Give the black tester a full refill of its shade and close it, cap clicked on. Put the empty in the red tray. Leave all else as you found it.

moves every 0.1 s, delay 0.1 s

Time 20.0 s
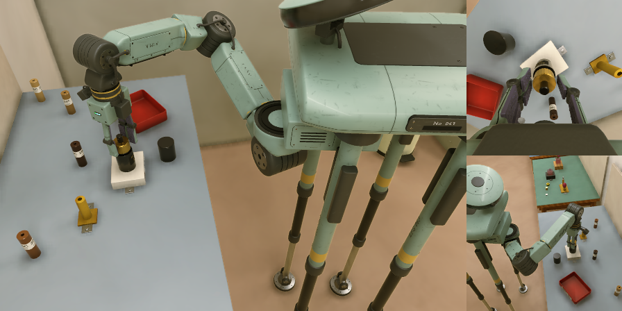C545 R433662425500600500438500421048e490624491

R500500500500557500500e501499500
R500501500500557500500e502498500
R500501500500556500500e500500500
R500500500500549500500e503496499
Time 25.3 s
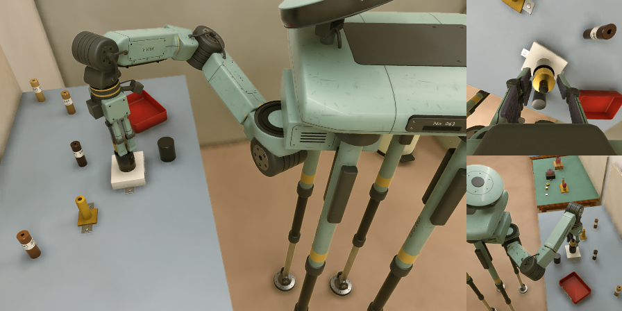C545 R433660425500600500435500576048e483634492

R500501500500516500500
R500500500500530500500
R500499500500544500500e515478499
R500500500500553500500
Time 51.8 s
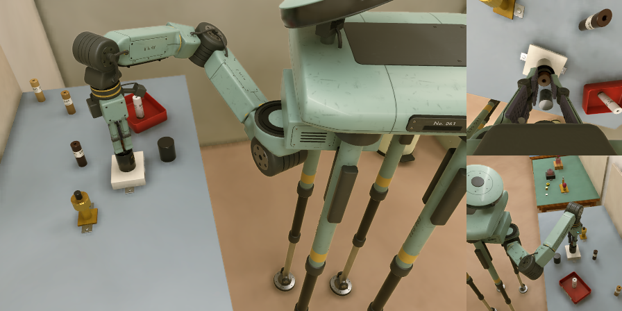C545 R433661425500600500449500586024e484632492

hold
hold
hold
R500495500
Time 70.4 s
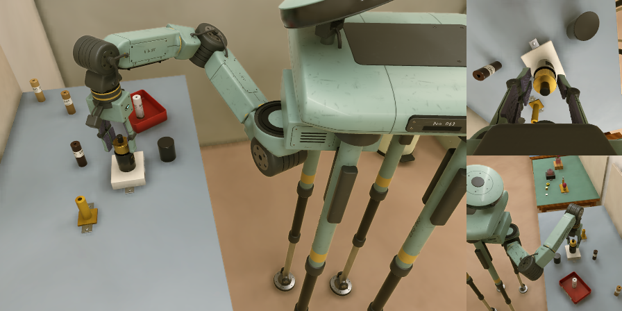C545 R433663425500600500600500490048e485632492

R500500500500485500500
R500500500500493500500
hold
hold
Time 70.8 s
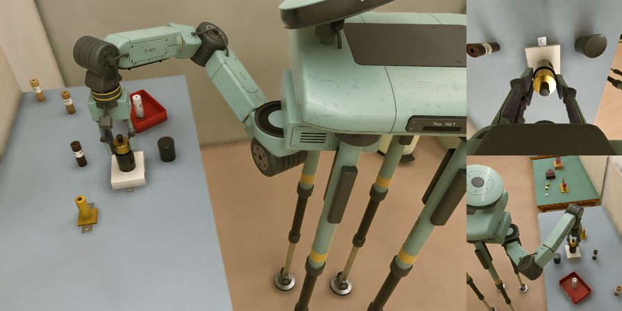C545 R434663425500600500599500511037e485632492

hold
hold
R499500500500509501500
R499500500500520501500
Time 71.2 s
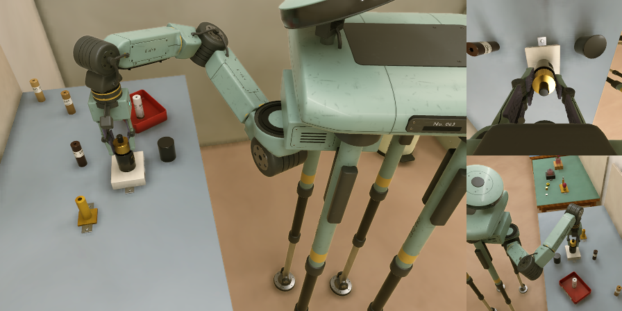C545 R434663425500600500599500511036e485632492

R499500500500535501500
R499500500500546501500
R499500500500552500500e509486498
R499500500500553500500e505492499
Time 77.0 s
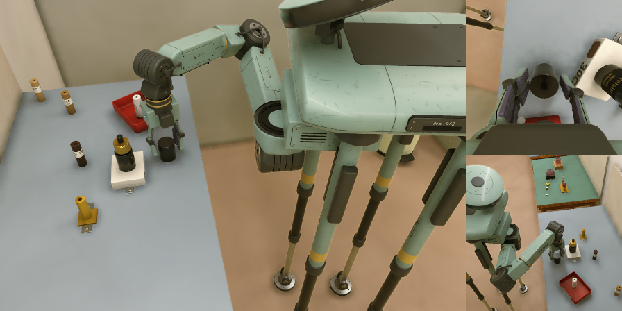C545 R458681441500600500413500450054e516638508

R500505500
hold
hold
R500495500
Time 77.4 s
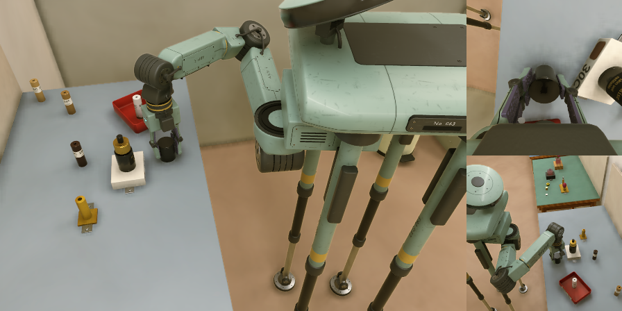C545 R458682441500600500413500450044e516638508

R500487500
R499473499
R498460499
R495452497e492479489
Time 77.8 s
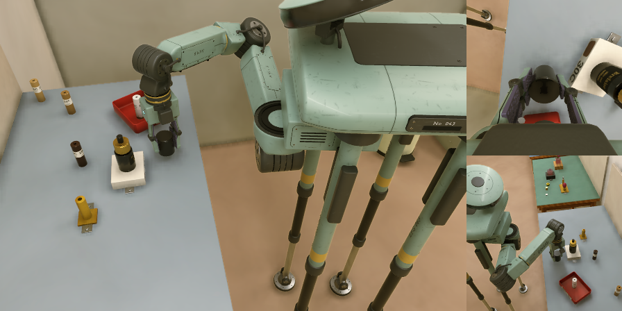C545 R457672440500600500413500450043e515633506

R491449494
R483451488
R475456483
R466468477
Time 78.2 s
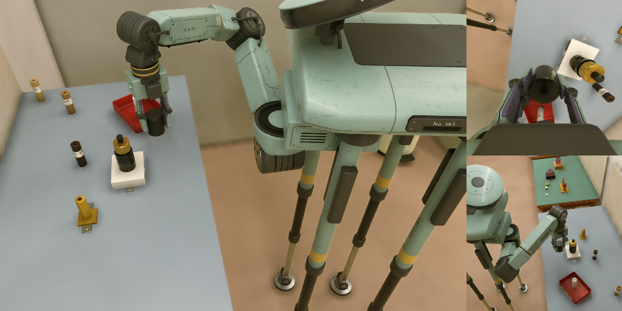C545 R451651436500600500413500450043e508622498

R460481474500500500500
R460493474
R466502478e464502482
R479509487e472513494
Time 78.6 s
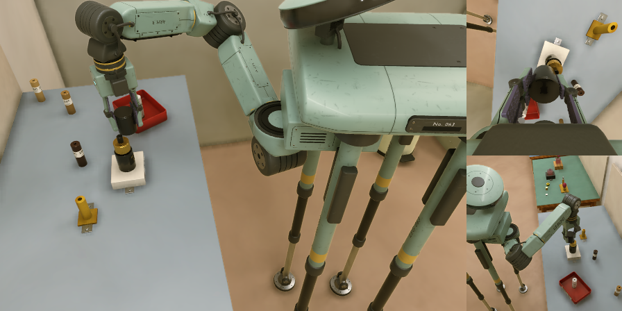C545 R435646426501600500413501450043e493617488

R492513495e485516503
R499510500e495511505
R500505500
hold
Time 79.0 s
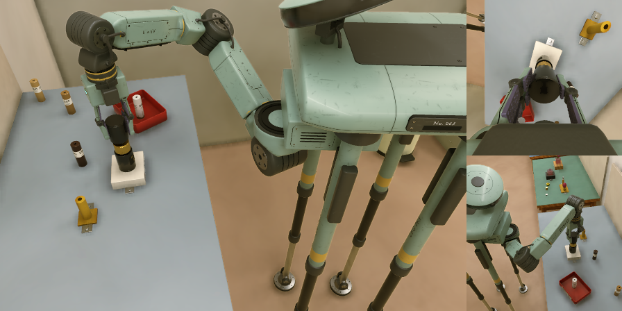C545 R433650425500600500413500450043e489622489

hold
hold
R501503500
R501506500
R501508501
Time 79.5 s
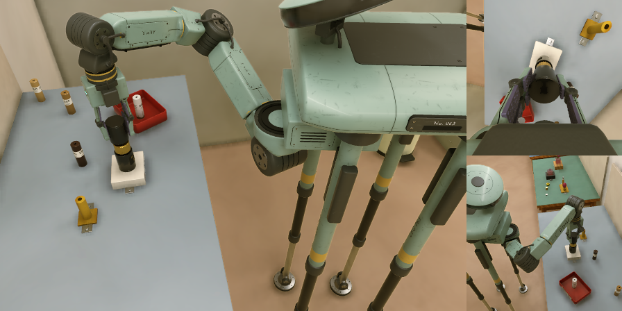C545 R434651425500600500413500450043e489622489

R500508501
R500505500
hold
hold
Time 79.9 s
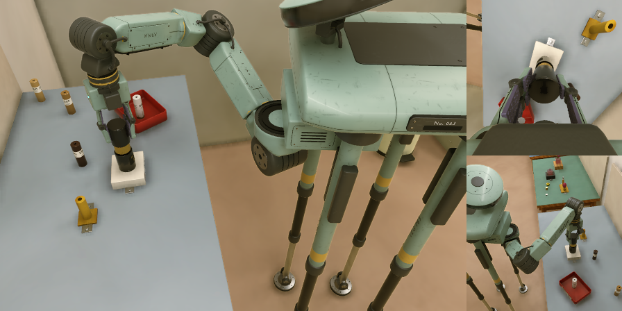C545 R434653425500600500413500450043e489623490

R500501500
R500499500
R499498499
hold
R499502499
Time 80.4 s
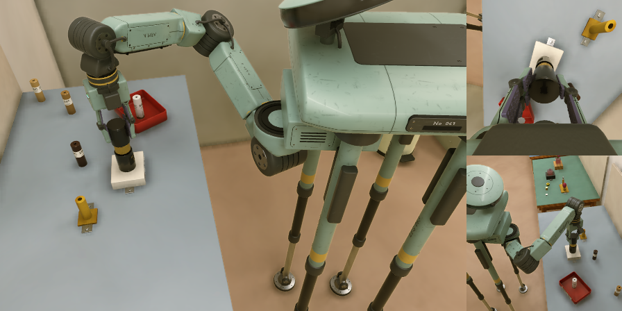C545 R433653425500600500413500450043e489622489

R500504500
R500503500
hold
hold
R500501500
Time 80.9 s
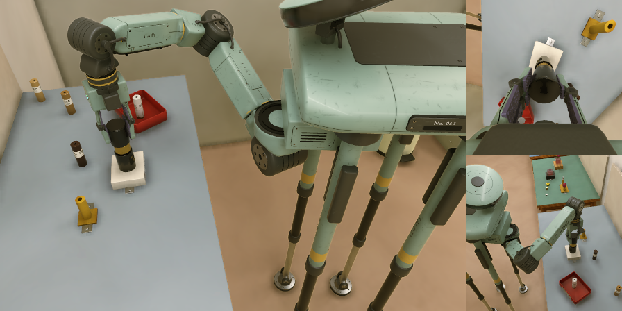C545 R433653425500600500413500450043e489622489

R500499500
R501498500
hold
R501502500
R501504500
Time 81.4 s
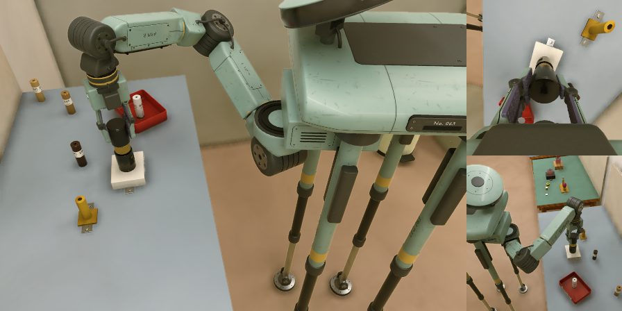C545 R434653425500600500413500450043e489622489

R500504500
R500503500
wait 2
R500500500
R500498501
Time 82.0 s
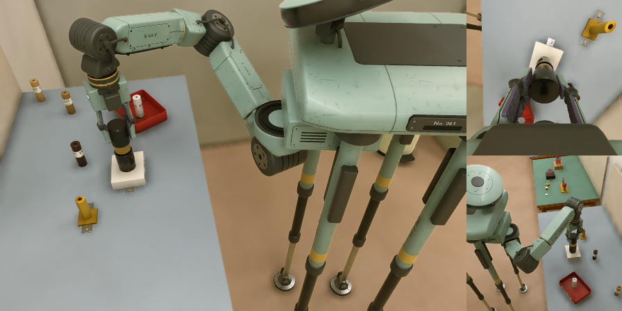C545 R434653425499600500413500450043e489622489

R499498501
R499499501
R499502501
R499504501
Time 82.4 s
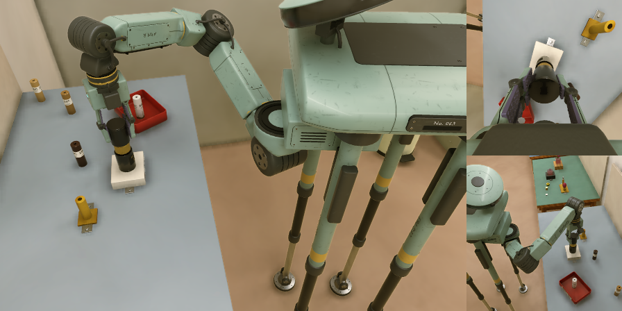C545 R434653425500600500413500450043e489622489

R500504500
R500503500
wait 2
R500501500
R500499500
R501498500
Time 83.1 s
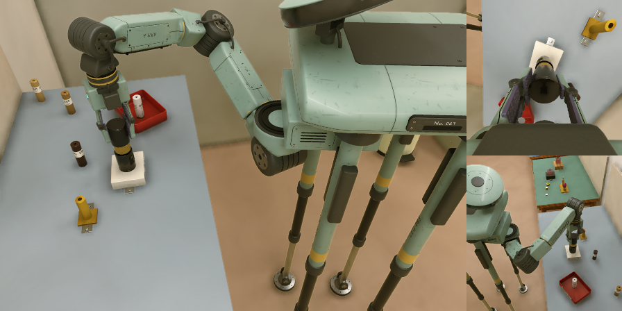C545 R433653425500600500413500450043e489622489

hold
R501502500
R500504500
R500504500
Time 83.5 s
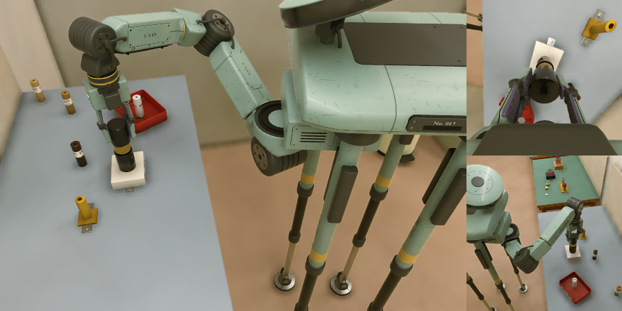C545 R434653425500600500413500450043e489622490

R500503500
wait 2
R500500500
R500498500
R499498498
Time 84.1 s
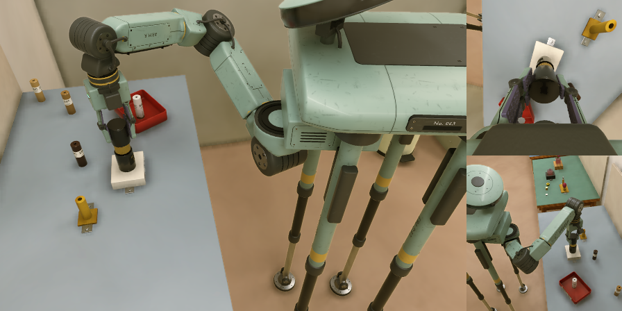C545 R434653425500600500413500450043e489622489

R499499497
R499502498
R500504499
R500503500
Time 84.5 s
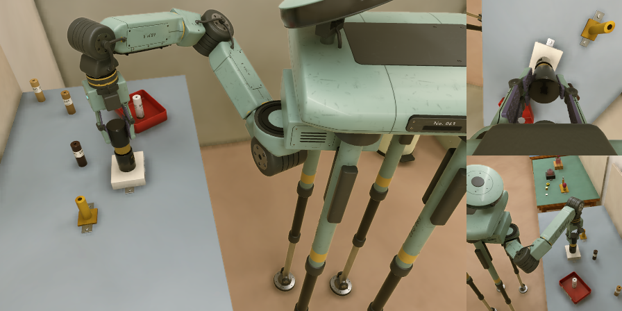C545 R434653424500600500413500450043e489622489

hold
R500503500
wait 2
R500501500
R500498500
R499498501
R499499502
R499502502
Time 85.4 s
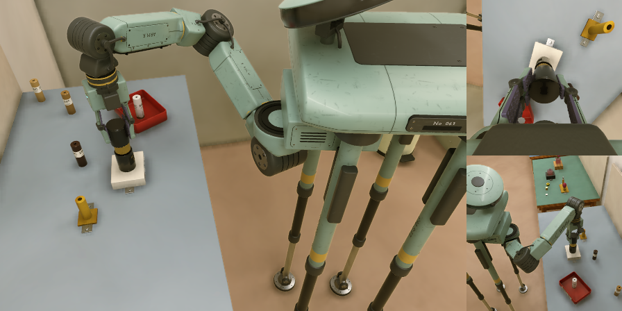C545 R433652425500600500413500450043e489622489

R499504501
hold
R500503500
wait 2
R500501500
R500498500
R502498500
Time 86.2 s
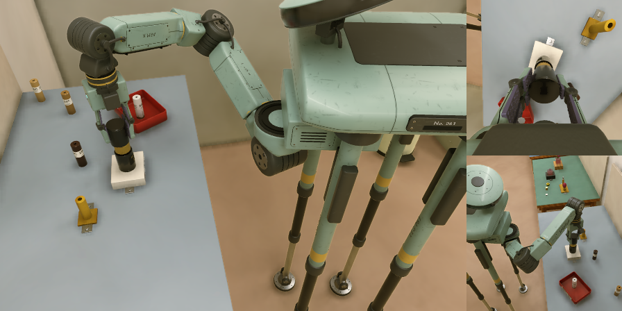C545 R433653425500600500413500450043e489622489

R504499500
R503502500
R501504500
R500504500
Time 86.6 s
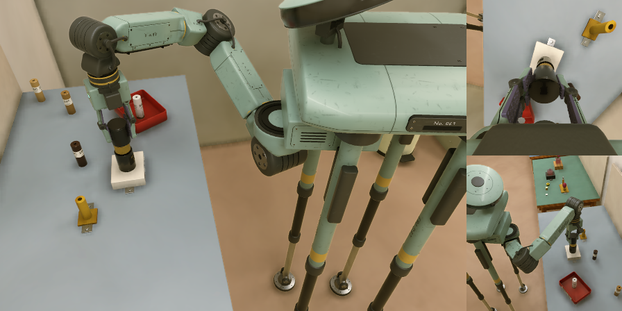C545 R434653425500600500413500450043e490622490

hold
hold
R500500500
R499498500
R499498501
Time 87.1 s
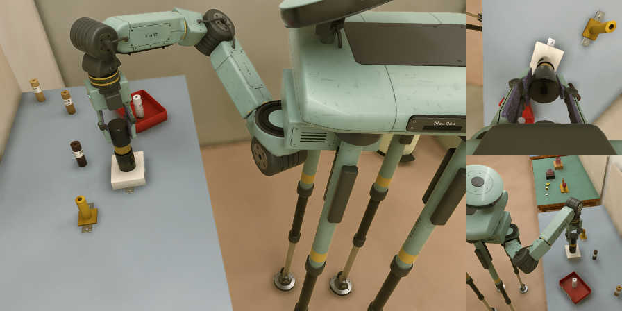C545 R434653425500600500413500450043e490622489

R498499502
R499502502
R499504500
R500503500
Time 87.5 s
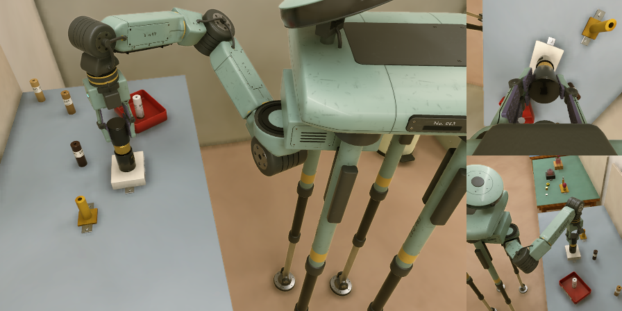C545 R434653425500600500413500450043e490622490

hold
R500503500
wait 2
R500500500
R500498499
R499498498
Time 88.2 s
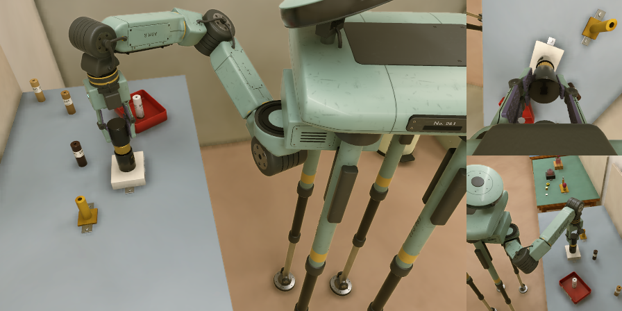C545 R434653425500600500413500450043e490622489

R498499497
R498502498
R499504499
hold
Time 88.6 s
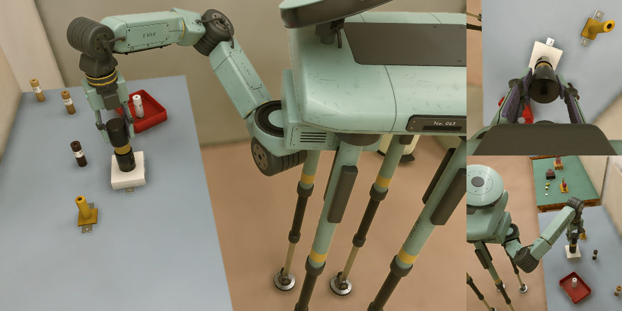C545 R433653425500600500413500450043e489622489

R501503500
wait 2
R500501500e498504501
R501498500
R502498500
